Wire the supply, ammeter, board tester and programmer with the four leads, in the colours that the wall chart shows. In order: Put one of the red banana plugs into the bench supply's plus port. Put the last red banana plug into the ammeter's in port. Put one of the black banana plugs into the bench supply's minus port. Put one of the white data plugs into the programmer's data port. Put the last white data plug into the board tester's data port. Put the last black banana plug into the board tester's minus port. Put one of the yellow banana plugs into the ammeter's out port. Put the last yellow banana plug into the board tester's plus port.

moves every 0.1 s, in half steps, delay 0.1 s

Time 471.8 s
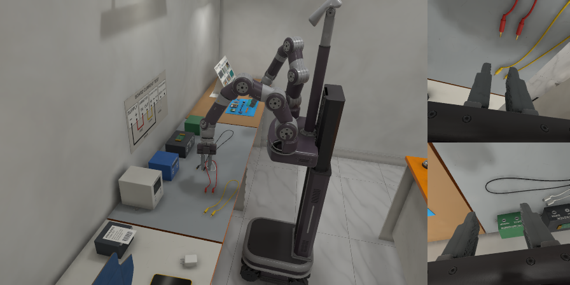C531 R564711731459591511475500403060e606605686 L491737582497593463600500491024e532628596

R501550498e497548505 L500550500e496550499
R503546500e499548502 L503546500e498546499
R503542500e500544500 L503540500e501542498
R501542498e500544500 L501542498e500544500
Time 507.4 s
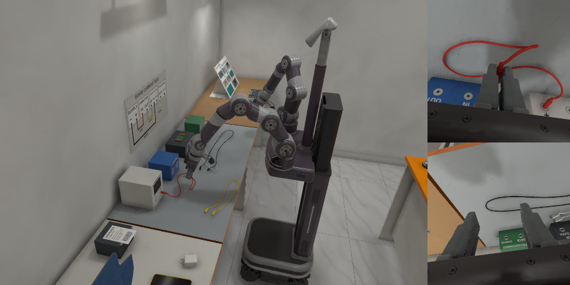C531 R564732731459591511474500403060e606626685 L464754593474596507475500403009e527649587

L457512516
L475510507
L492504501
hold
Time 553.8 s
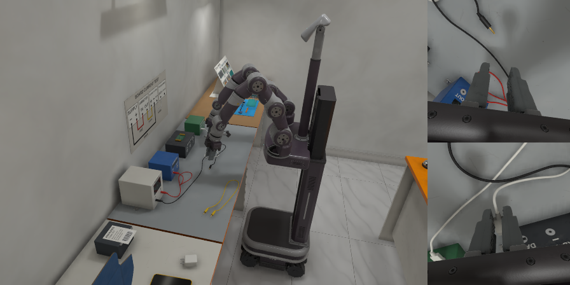C531 R491754702481598498474493404015e550649704 L494740615478597505546515412029e551630613

R476510513508498499500 L494494425474470502500
R493506507 L497494444480476501500
L499496463486484500500
L501498481
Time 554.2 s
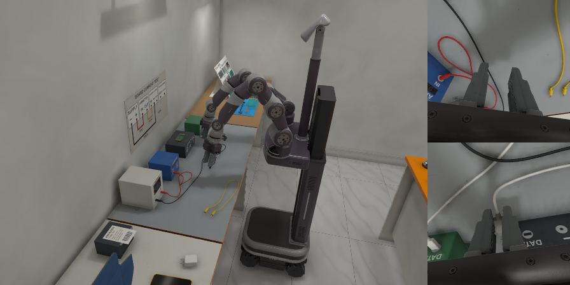C531 R486756704482598504475500403015e548653703 L493739599479596484564501423031e550631612

R503498500501500498500 L501498496497498500500
hold
hold
hold
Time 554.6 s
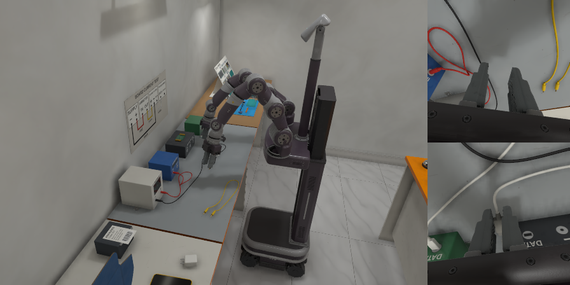C531 R486756704483598505475500403015e547653703 L492739599479596483564500424031e549631612

hold
R503498502 L503498502
L504498505
hold
hold
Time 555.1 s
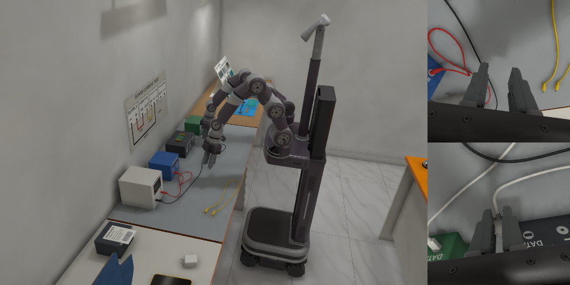C531 R486756704483598505475500403015e547653703 L493739599479596482564500424031e549631612

R501500498
R495506487
R487510474
R479514464
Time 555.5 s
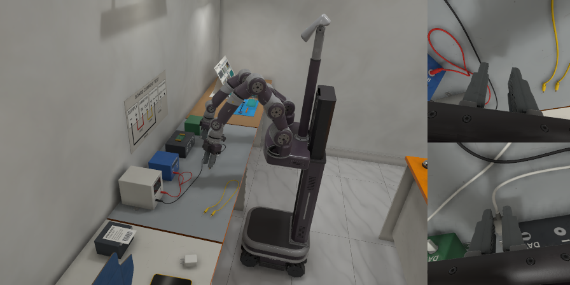C531 R485758701483599505475501403015e546655701 L493739599479596482564500424031e549631612

R473516462
R474510474
R480504491
R484500499
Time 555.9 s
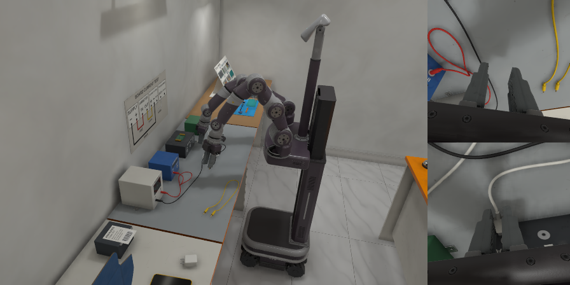C531 R479760696484599505475501403015e543661698 L493739599479596483564500423031e549631612

R489498502
R492498504
R492498504
R492498504
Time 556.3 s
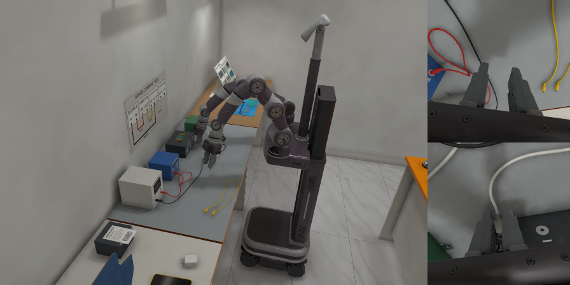C531 R476760696483598505475500403015e541663698 L493739599479596483564500424031e549631612

R492498504
hold
hold
hold
R492498504
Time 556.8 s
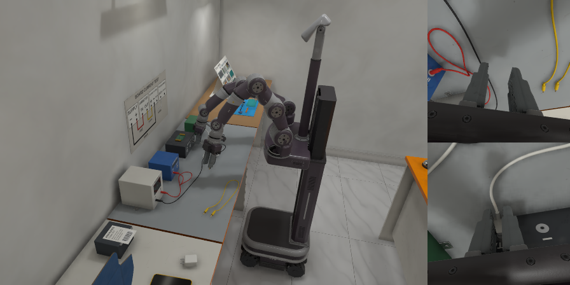C531 R475760696484599505475501403015e541664699 L493739599479596483564500424031e549631612

R487498505 L502498501
R481498506
R480498508
R480500508
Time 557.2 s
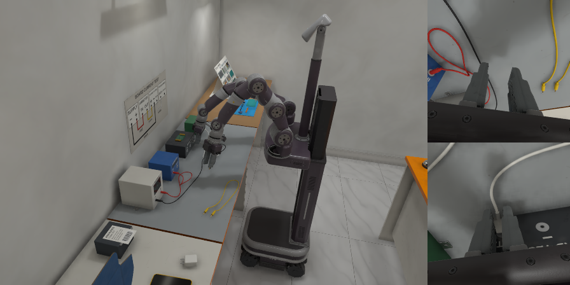C531 R474760697485599505475501403015e540666699 L493739599478596483564501424031e549631612

hold
hold
hold
R495498504
R500498503
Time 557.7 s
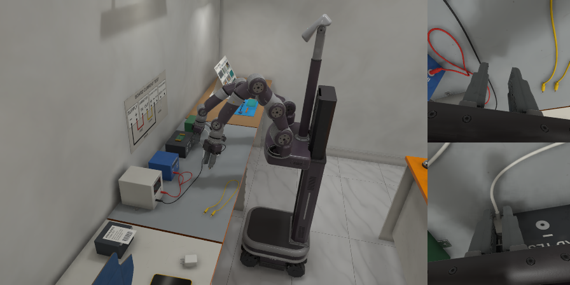C531 R474760697484599505475501403015e540666699 L493739599479596483564500424031e549631612

R504498501
R506498502
hold
hold
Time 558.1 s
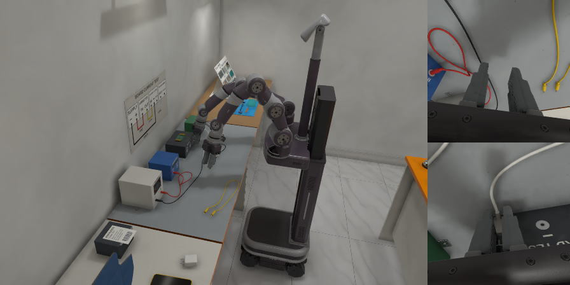C531 R474760697483598505475500403015e541664699 L492739599479596483564500424031e549631612

R506496502500502500516 L505504518500492500500
L507510539500482500497
R504494501 L508516562500474500500
R504492501 L510524577500466500500
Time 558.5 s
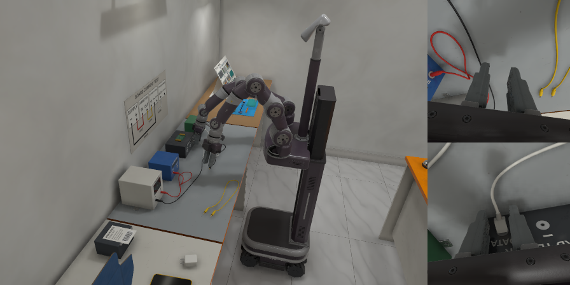C531 R475760697483598505474500403031e541664699 L494742609482596479576500435028e548633617

R510480500 L508528586500462500500
R523466499 L509528589500460500497
R545452509500498497503 L511528588502460501500
R565448526499498494505 L512530584502464501500
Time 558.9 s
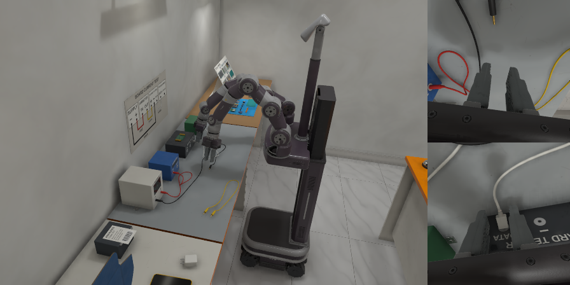C531 R480753697484599505475500403034e545656699 L495748626488596475590500457025e542638628

R578460545497500493500 L511534568502470501500
R584476558497502491503 L508536552502476501500
R586482562498500489500 L504532532503486500500
R586482562500500490503 L502526514
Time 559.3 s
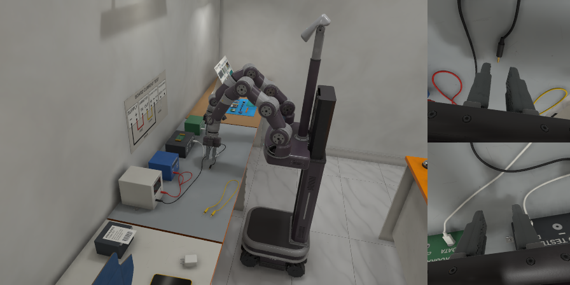C531 R497747708489599503475500403039e555643706 L497756637493596473597500474025e538645637

R584482561499500492500 L503514502
R584482561499500494503 L503502500500500500500
R585482564501500498500 L503498500
R582482564502500501503
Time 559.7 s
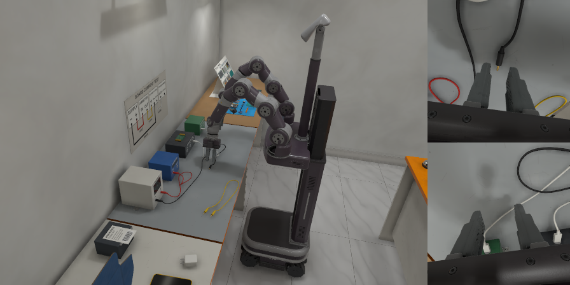C531 R518743723491600502475499403048e567634713 L497758638493596473597500474025e537646637

R580480563504500505500
R582482564504500508503
R582482564505500511500
R580480563504502512503
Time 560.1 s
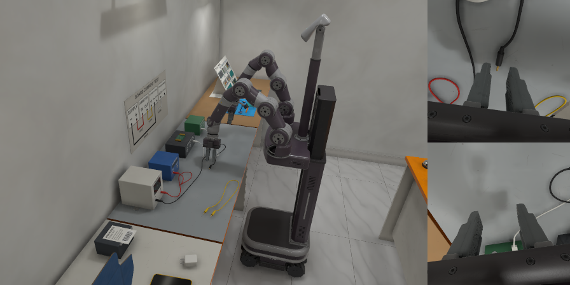C531 R533739735485599504475500403051e581627718 L497758638493596473597499474025e537646637

R579480565505502513500
R579482565506500516503e574488503 Le499500502
R579482565506500519500
R577482564506500519500
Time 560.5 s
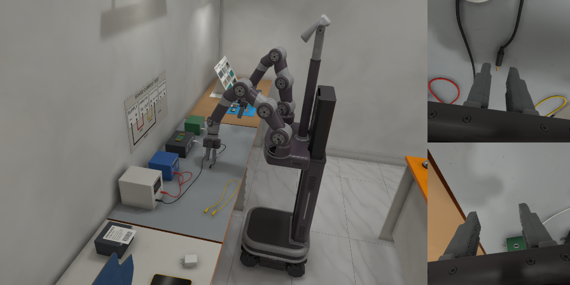C531 R550735749471596506475499403057e598624719 L497758638493596473597499474025e536646637

R569484555507500517500
R557488547507502515503
R544490535506502509500
R530494523504500505500
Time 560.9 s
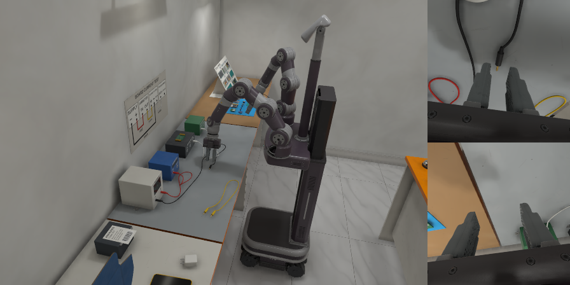C531 R563732759460591510475500403060e606624717 L497758638493596473597500474025e536646637

R515496513502500504500
R507498505
hold
hold
